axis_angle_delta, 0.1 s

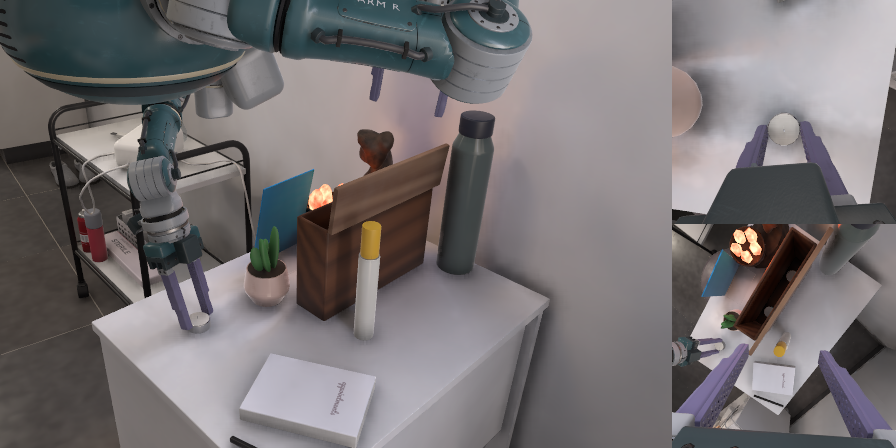R 320 -142 377, 3 17 -98, 61 -78 -12, 80. L 54 16 23, 10 -26 -96, -93 -37 0, 36. Camera -247 -729 622, 54 69 -48, 80 -59 4

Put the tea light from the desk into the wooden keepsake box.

left position: 0.1 0.1 0.9; rotation: -0.26 0.77 -0.58 0.9; gripper: 3.3
